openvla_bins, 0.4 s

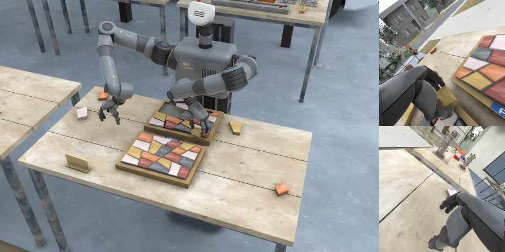R -404 -32 1874, 1 78 62, -91 -25 33, 74, tips 17 1 124, 28 91 125, 6 92 125, -13 40 67. L 44 16 1790, 1 79 61, -76 -39 51, 49, tips 17 -12 124, 26 -78 125, 6 -78 124, -14 -42 56. Base. Camera 1190, 0 -78 -63

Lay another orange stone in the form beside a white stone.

75 128 127 127 82 92 196 128 128 128 128 128 128 128 128 128 128 128 128 128 128 128 128 128 128 93 128 128 128 128 128 128 128 128 128 128 128 128 128 128 128
